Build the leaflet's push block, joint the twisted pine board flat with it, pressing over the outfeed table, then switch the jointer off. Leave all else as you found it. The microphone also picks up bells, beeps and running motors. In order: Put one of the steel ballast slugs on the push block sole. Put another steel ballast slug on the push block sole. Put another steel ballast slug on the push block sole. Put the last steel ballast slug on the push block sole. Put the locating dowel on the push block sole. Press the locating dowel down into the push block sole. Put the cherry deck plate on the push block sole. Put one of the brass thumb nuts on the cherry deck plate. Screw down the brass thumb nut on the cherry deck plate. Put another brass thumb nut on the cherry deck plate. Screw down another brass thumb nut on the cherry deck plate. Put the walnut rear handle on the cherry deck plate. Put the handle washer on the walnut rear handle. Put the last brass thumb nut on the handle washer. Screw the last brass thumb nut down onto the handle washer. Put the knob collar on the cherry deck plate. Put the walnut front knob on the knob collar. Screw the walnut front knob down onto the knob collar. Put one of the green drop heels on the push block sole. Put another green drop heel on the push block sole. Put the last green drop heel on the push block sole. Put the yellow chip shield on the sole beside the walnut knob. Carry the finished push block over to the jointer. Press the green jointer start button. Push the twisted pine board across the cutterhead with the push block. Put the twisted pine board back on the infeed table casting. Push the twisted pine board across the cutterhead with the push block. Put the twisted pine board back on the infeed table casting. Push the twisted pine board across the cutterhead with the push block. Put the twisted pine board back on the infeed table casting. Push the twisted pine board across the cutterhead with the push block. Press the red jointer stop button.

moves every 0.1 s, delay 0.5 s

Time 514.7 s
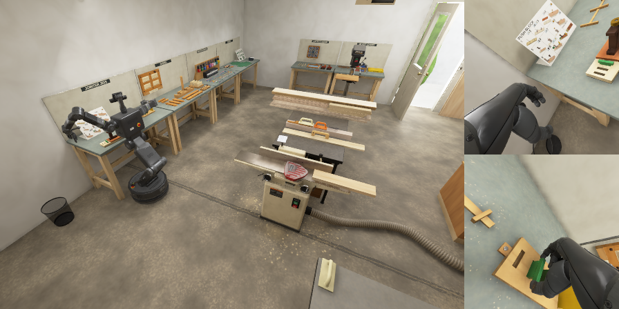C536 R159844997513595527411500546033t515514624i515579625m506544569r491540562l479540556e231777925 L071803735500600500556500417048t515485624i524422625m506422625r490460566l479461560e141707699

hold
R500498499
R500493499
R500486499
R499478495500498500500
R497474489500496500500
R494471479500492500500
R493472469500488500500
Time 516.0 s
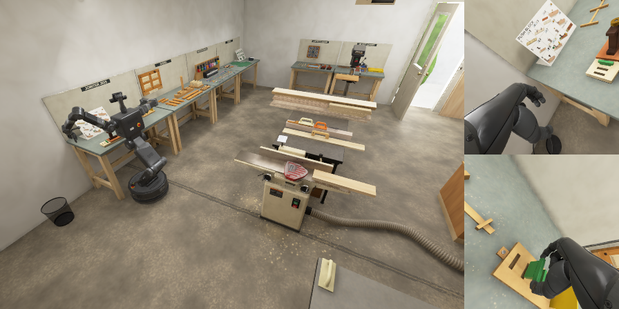C536 R159835993512595527409500541033t515513624i515578625m506544566r490541559l479540553e235774924 L072803735500600500556500417048t515485624i524422625m506422625r490460566l479461560e141707699

R490472461500485500500
R491473462500485500500
R490473462499485500500
R490473462499485500500
R490472461500485500500
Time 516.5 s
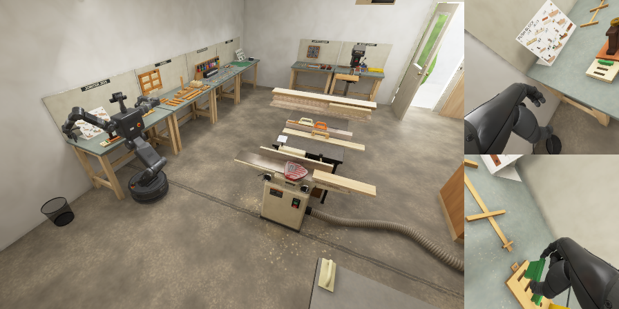C536 R154821974504595530401500516033t515513624i515578625m506544566r490541559l479540553e244771922 L072803735500600500556500417048t515485624i524422625m506422625r490460566l479461560e141707699

R490472461500484499500
R490472461499484499500
R490475461499484500500
R490479461500485500500e492495502 Le500500500
R489487459500484500500
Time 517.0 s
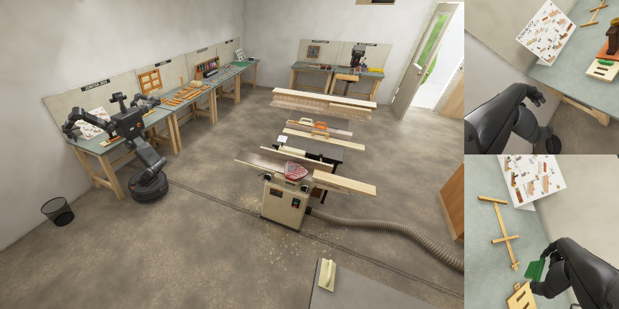C536 R148807955496595530401499489033t515513624i515578625m506544566r490541559l479540553e246769921 L072803735500600500556500417048t515485624i524422625m506422625r490460566l479461560e141707699

R489494457500483500500t501506500r500501499
R489499454499482500500
R488499453499482500500
R488500453499482500500
R488500453500482500500
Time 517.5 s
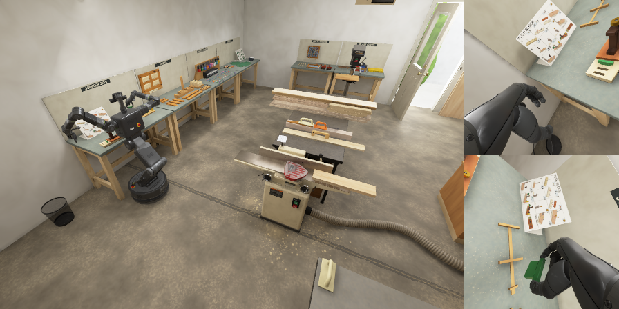C536 R143794935489595528407500463033t515513624i515578625m506544566r490541559l479540553e243768922 L072803735500600500556500417048t515485624i524422625m506422625r490460566l479461560e141707699

R488500453500482500500
R488499455500482500500e475497504
R488499455499482500500e473496503
R489499455499482500500
R489500455500482500500
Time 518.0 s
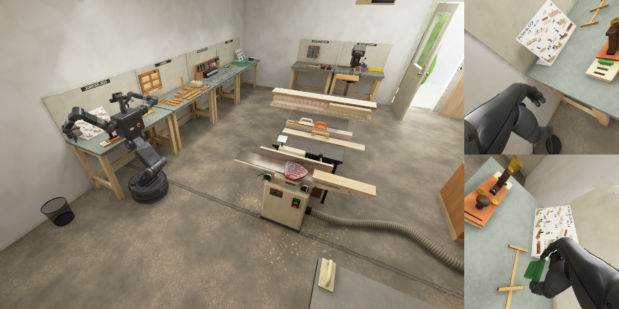C536 R137793912481595523423500436033t516513624i515578625m506544566r490542559l479540553e236767924 L072803735500600500556500417048t515485624i524422625m506422625r490460566l479461560e141707699

R488500455500482500500
R488500454500482500500
R488500453499482500500
R488499453499482500500e460495494
R489499455500483500500e458497491
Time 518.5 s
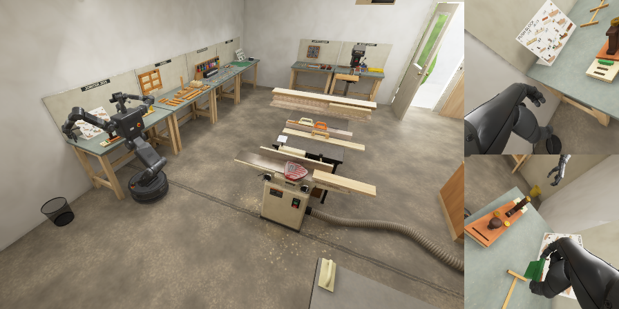C536 R131793888474595516447500415033t516513624i515578625m506544566r490542559l479540553e223766926 L071803735500600500556500417048t515485624i524422625m506422625r490460566l479461560e141707699

R489499456500483500500e458498489
R489500456500482500500e458500487
R489499455500482500500e456499483
R488499454500482500500e454500479
R488499454499482500500e456499476
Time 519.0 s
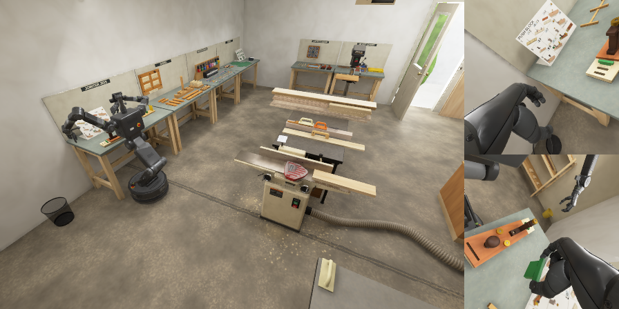C536 R125793867471595508473500404033t516513624i515578625m506544566r490542559l479540553e204766925 L071803735500600500556500417048t515485624i524422625m506422625r490460566l479461560e141707699

R488500454499482500500
R489499455499482500500
R490500456500482500500
R490498457500483501500
R490499456500483501500e464497461
